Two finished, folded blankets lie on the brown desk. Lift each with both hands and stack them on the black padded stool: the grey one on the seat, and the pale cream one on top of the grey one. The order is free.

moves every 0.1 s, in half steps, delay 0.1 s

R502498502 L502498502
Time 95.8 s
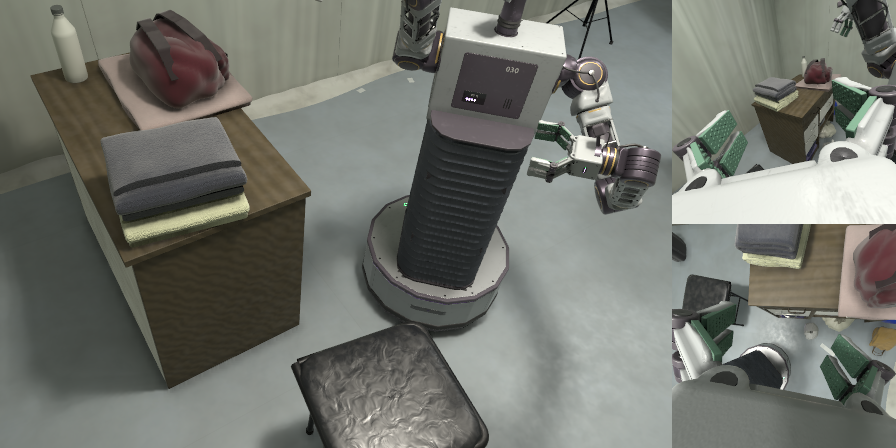C547 R492690650475590464465526590112e565648591 L630703505407510535533486593112e723768543

R502502502 L502502502
R502512502e501518496 L502512502e498514500
R502526502e503534496 L502528502e498530498
R502542502e501546496 L500542502e498544500
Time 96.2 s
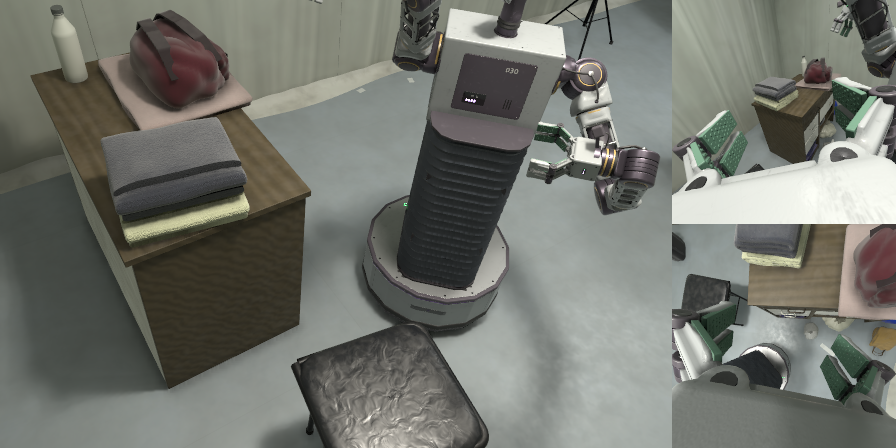C547 R493693650475590464465526590112e565651591 L630707505407510535533486593112e723772544

R500550502e501546494 L502548500e500548502
R502550502e501546494 L502548502e500546502
R502542502e501544496 L502542502e500542500
R502536502e501544496 L502536502e498540498
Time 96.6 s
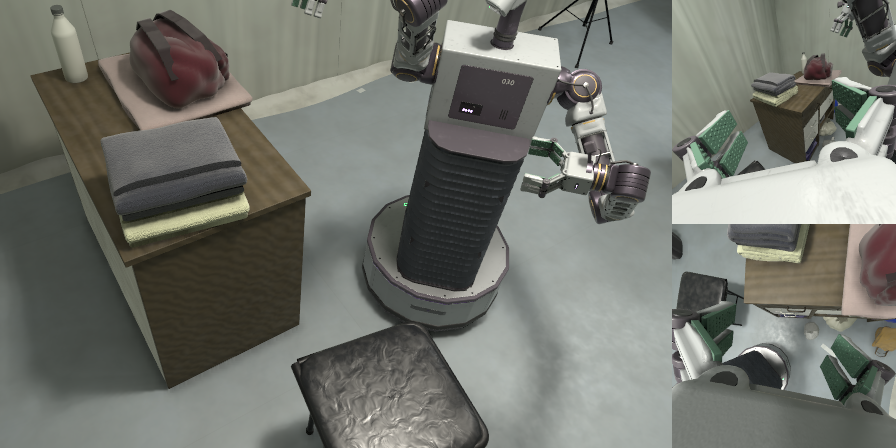C547 R492704650475590464465526590112e565660591 L630718505407510535533486593112e723782544

R502538502e501544496 L502538502e498540498
R502538502e503544496 L502536502e498540498
R502538502e503544496 L502538502e498540498
R502540502e501546496 L502540502e498542500
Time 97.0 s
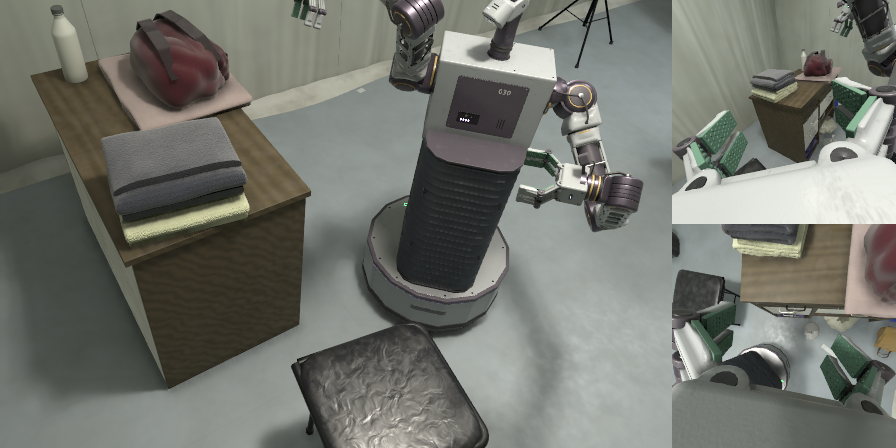C547 R492713650475590464465526590112e565669591 L630726505407510535533486593112e723791544

R502536502e501544496 L502538502e498540498
R502526502e502542498 L502526502e495534493
R502512502e502528498 L502510502e495520493
hold
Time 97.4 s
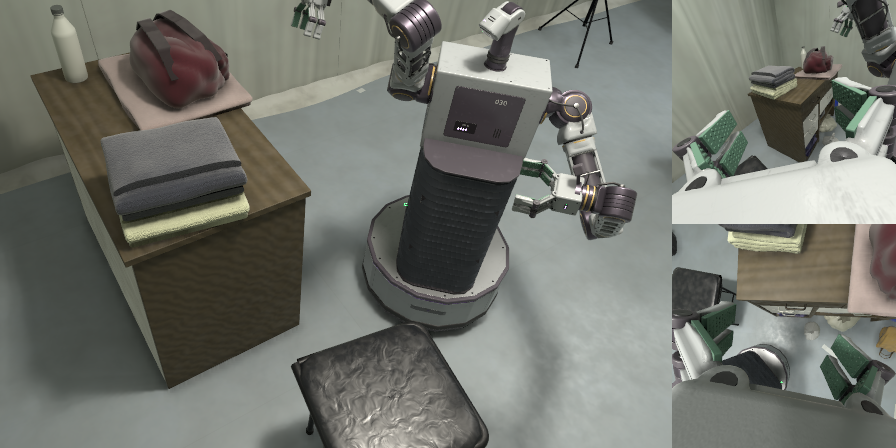C547 R493719650475590464465526590112e565677591 L630733505407510535533486593112e722798543

hold
hold
hold
R487504496498504500460
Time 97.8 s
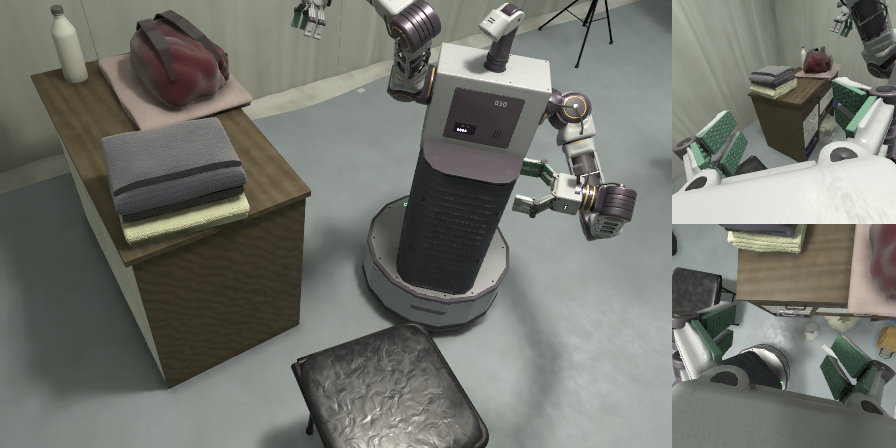C547 R493719650475590464465526590112e565677591 L630732505407510535533486593112e722798543

R471508491496508499460
R456514484492512497460
R443520480491516496460 L500498502
R427526475489520496469
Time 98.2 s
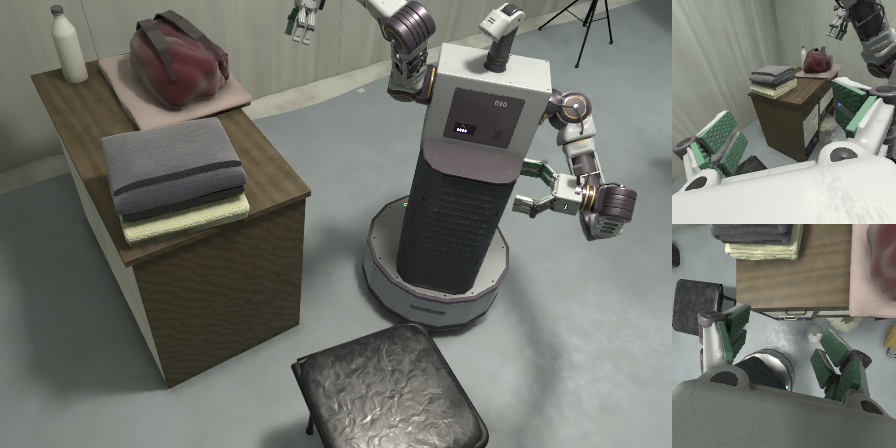C547 R483722647474589462473531591071e559678590 L630732505407510535533486593112e722798543

R416528469489524496500
R411530466487526496500
R407530465487526496500
R408532467487526496500
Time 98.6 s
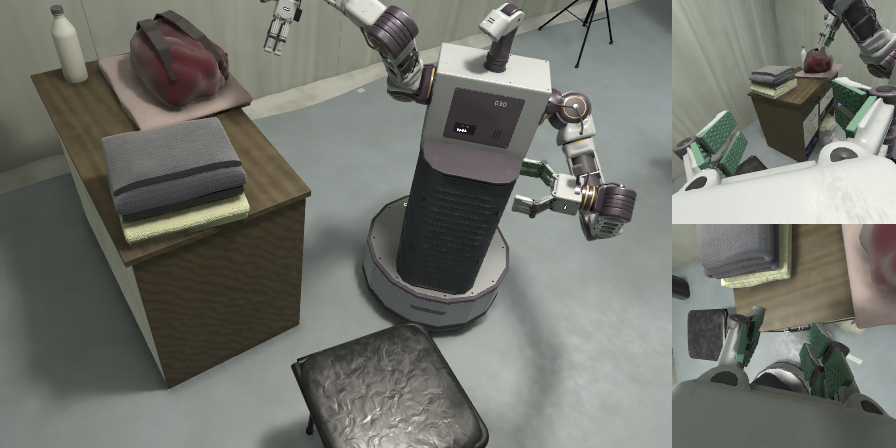C547 R464729639471587459491540591058e548682590 L630733505407510535533486593112e722798543

R409532465485528495500
R407530463484528497500
R407530463486528498500
R407530461487528496500
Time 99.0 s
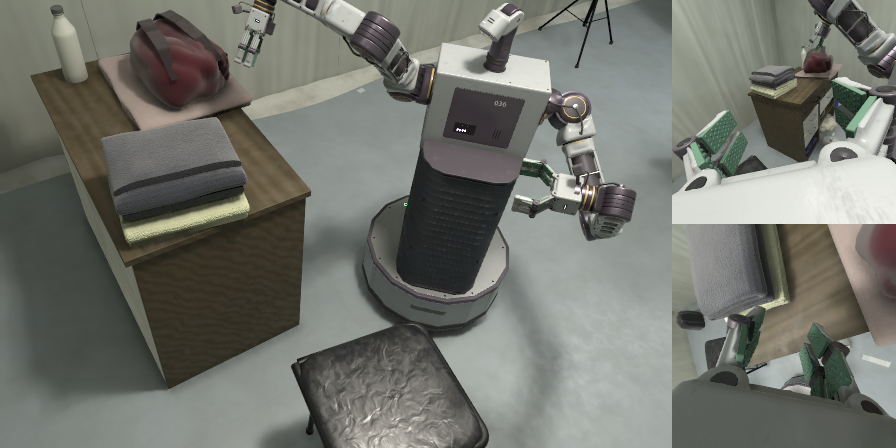C547 R444736631467583456511550586058e537687590 L630732505407510535533486593112e723798543

R409528462487528496500
R410528460487528496500
R410528460489528496500
R410528458489528496500
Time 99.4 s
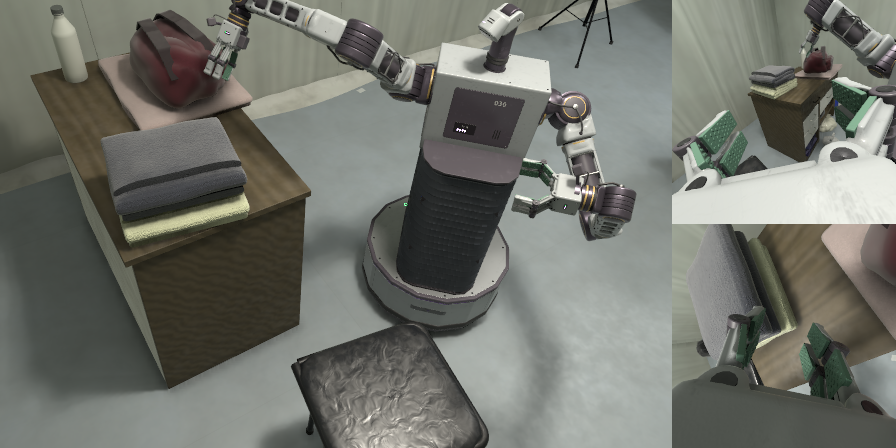C547 R424743622462581456530556577058e528693591 L630732505407510535533486593112e723798543

R410528456489528496500
R410528456487530496500
R411528454487530496500
R413526454489528496500
